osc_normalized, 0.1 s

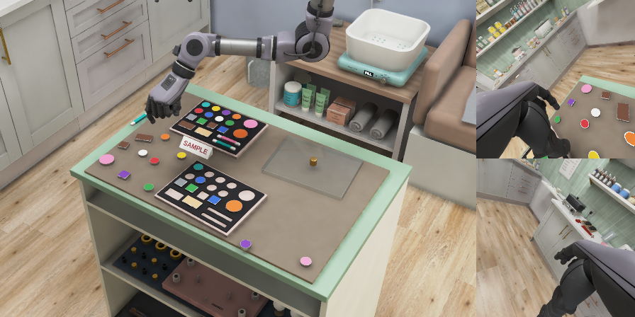R 544 -328 210, 0 0 -100, 100 0 0, 96, tips 15 -12 123, 26 105 124, 5 106 125, -16 106 122, -40 102 103. L 476 336 180, 0 0 -100, -77 -64 0, 36, tips 14 -11 124, 24 -81 126, 5 -44 74, -11 -40 66, -27 -38 59. Base. Camera 188 1714 1222, 4 -76 -65, -100 -6 0

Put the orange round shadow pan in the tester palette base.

[0.000, 0.000, 0.000, 0.000, 0.000, 0.000, -1.00, 0.000, 0.000, 0.000, 0.000, 0.000, 0.000, 0.000, 0.000, 0.000, 0.000, 0.000, 0.000, 0.000, 0.000, 0.000, 0.000, 0.000, 0.000, 0.000, 0.000, 0.000, 0.25, 0.000, 0.000, 0.000, 0.000, 0.000, 0.000, 0.000, 0.000, 0.000, 0.000, 0.000, 0.000, 0.000, 0.000, 0.000, -0.031, -0.045, -0.073]
